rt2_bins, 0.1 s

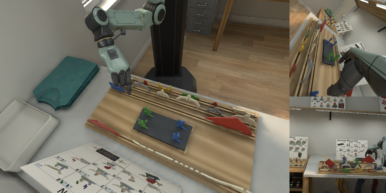R 559 -182 157, 22 -12 -97, 77 63 10, 65, tips 20 -1 149, 20 114 150, 8 53 90, -13 49 80. Base. Camera 936 26 656, -52 -17 -84, -10 99 -14

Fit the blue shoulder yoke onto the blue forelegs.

0 120 118 125 123 127 150 109 128 125 128 128 129 128 129 128 128 128 127 128 128 128 128
